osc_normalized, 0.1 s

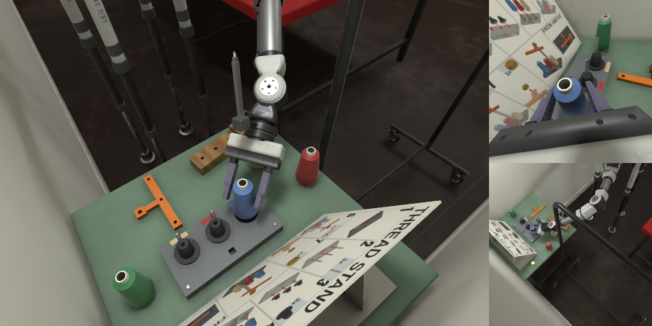R 898 -308 877, 33 -78 -53, -92 -39 0, 57. Base. Camera 1135 -504 1379, -46 41 -79, 72 69 -7

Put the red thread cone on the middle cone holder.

[-0.014, 0.035, 0.030, 0.000, 0.000, 0.000, -0.03, 0.000, 0.000, 0.000]
